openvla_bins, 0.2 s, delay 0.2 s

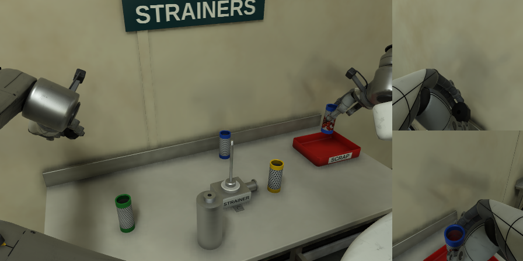R 428 -51 984, -48 55 68, 56 -40 73, 27, tips 15 27 134, 26 70 136, 7 72 136, -11 47 60. L -310 -1 769, 20 34 92, 96 11 -26, 32, tips 14 -25 134, 26 -74 135, 7 -73 136, -11 -47 60. Base. Camera 574, -2 -88 -47

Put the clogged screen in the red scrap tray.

129 147 139 128 128 128 32 128 128 128 128 128 128 128 128 128 128 128 128 128 128 128 128 128 128 41 128 128 128 128 128 128 128 128 128 128 128 128 128 128 128
